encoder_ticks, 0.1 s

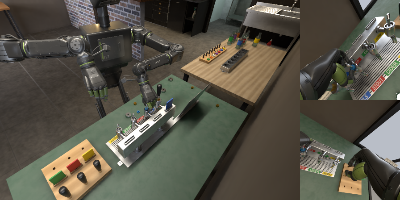R joints 123 54 -103 115 -99 74 -119, 481 -198 1138, 0 1 -100, 100 6 0, 8, tips 15 30 125, 15 64 125, 6 43 74, -9 40 66, -22 39 59. L joints 84 24 -90 108 44 -85 82, 500 23 967, 5 4 -100, -100 7 -5, 15, tips 17 -26 106, 17 -69 108, 7 -44 74, -10 -40 64, -22 -39 58. Torso joints 440. Base. Camera 1001 -297 1590, -60 40 -69, 53 85 3
3443,2661,877,3362,925,2892,689,8,15,30,125,15,64,125,6,43,74,-9,40,66,-22,39,59,3000,2317,1018,3280,2543,1080,2986,15,17,-26,106,17,-69,108,7,-44,74,-10,-40,64,-22,-39,58,440,0,0,2048

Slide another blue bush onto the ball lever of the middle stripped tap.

3443,2661,877,3362,925,2892,689,9,15,30,125,15,64,126,6,44,74,-9,40,66,-22,40,59,3028,2318,1048,3286,2583,1056,2967,16,17,-25,106,17,-69,108,7,-43,73,-10,-40,66,-22,-39,59,440,0,0,2048
